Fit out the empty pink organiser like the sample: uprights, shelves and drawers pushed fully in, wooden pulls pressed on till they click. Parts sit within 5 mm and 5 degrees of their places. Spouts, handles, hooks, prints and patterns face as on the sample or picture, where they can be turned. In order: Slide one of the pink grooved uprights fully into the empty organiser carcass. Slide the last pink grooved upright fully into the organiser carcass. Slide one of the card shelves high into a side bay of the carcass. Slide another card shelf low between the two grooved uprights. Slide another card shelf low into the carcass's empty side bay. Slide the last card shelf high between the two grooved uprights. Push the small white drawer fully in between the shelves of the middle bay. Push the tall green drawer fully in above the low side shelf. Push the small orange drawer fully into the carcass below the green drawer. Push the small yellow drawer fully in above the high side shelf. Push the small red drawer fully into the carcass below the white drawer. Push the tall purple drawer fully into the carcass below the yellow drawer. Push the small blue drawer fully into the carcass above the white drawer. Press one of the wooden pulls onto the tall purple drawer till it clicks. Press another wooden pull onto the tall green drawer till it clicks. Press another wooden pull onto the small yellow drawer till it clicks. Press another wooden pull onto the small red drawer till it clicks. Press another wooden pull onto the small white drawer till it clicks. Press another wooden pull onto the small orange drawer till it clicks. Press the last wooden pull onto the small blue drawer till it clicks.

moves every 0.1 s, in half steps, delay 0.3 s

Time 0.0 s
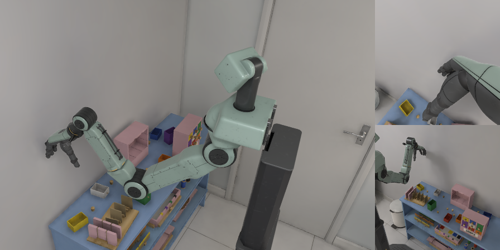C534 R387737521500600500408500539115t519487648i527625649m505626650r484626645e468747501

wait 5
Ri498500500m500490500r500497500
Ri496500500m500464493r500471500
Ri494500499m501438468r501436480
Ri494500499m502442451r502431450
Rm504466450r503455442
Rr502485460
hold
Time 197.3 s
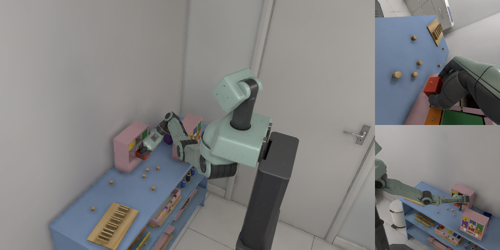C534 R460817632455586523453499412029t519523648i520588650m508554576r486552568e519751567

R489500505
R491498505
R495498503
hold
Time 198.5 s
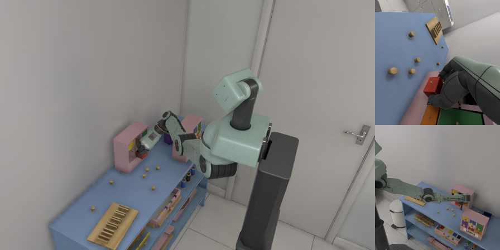C534 R458816634455586523453499412031t519521649i520590650m508554576r486552568e517746569

Rt500495500i500505500m500500501r500499501
Rt500494500i500507500m500499506r500498505
Rt500496500i500505500m500500507r500497508
Rm500500507r500497508
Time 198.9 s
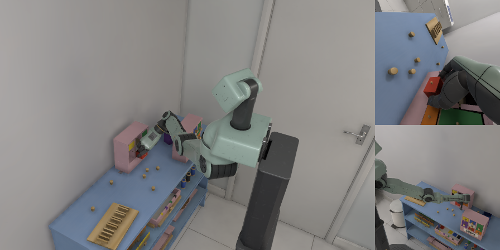C534 R458816634455586523453499412034t519519649i520592650m508554576r486552568e517746569

Rm500500507r500499506
Rm500499506r500500504
hold
Rm500500502r500500502
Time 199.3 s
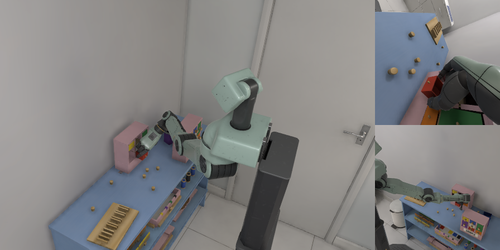C534 R458816634455586523453499412040t519515649i520597650m508553585r487548577e517746569

Rm500500501
hold
R502500498
R509500495
R520500491
R528500486
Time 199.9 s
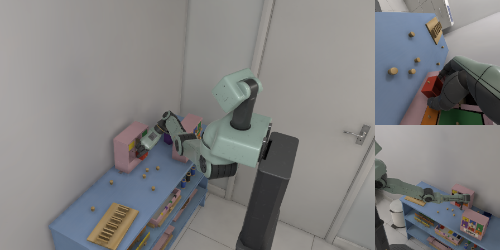C534 R458816634455586523453499412040t519515649i520597650m508553589r487549580e517746569

R532500476499498504500
R529498470501496506500
R517498464505494511500
R502496460508490517500
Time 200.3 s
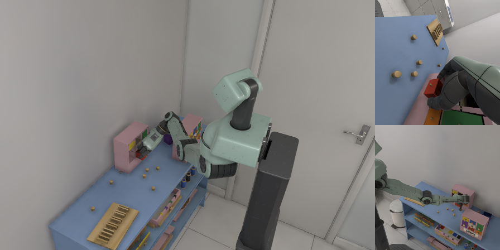C534 R463816631455586523453499412040t519515649i520597650m508552589r487549580e521756564

R489494464508490517500
R477494476506492513500
R471498492503494508500
R473500504
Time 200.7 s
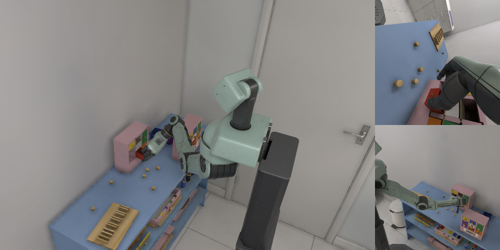C534 R464815623444579525459499409040t519515649i520597650m508552589r487549580e525767555

R476500513
R476498513
R474498512
R474498512
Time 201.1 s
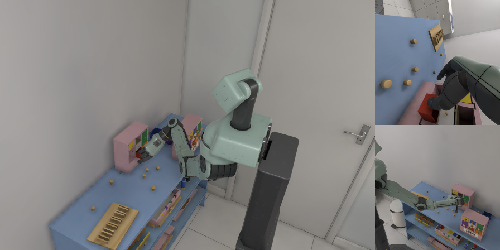C534 R459815622441577524461499408040t519515649i520597650m508552589r487549580e523765556

R478500511
R480500509
R485500508
R491498505
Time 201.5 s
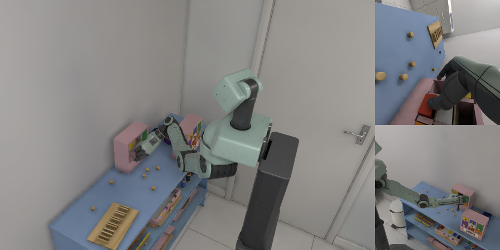C534 R453814626441577524461499408040t519515649i520597650m508552589r487549580e519760560

R493500503
hold
Rt497498500
hold
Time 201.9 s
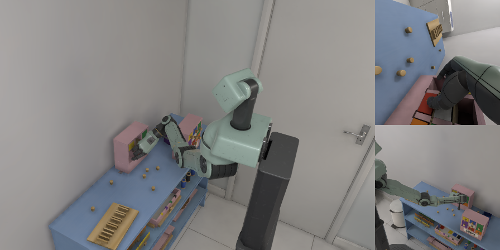C534 R451814627441577524461499408039t521517649i520597650m508552589r487549580e518758561

Rt496497500
R500500498t496493500i500504500
R507500495t495488500i499507500
R520500489t495484499i499510500
R535500481t496482499i500510500
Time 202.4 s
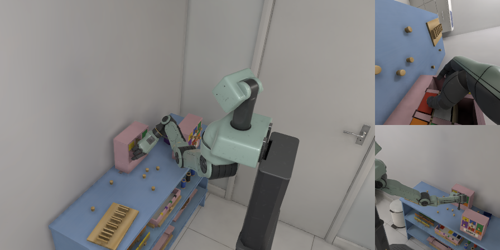C534 R451814627441577524461499408038t521517649i520597650m508552589r487549580e518759561

R530488476497506504500t501490500i500510500
R512470471495518505500t503497500
R497460467491524505500
R487452466489528506500t501502500
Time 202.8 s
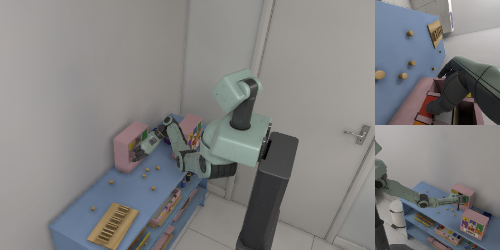C534 R456814624441577524460499408063t516498648i519608650m508552589r487549580e522766556

R481444467489532508500
R477442466488534510500
R477440466486534510500
R475440466486534510500
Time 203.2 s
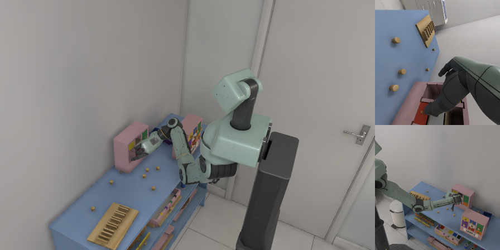C534 R455804617443576531443491418066t519498648i519613650m508552589r487549580e525777544

R473440466488534510500
R474442468488532510500
R474442470488532512500
R474440468488534512500
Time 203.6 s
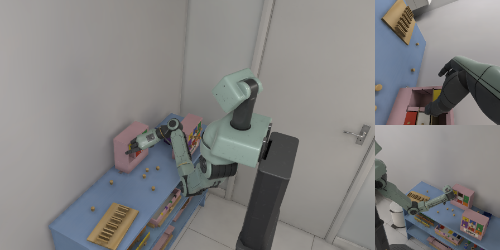C534 R450791610447576539425480437065t519498648i519613650m508552589r487549580e525784534

R474440468488534510500
R474442468488534510500
R474442468488534512500
R476442470488532512500
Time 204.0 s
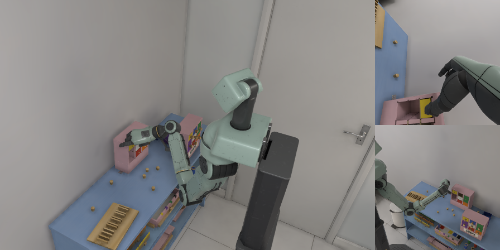C534 R445778604452576545413469461065t519498648i519613650m508552589r487549580e524787526

R476442470488532510500
R476444470490532511500
R476444470490532513500
R476444468488534512500
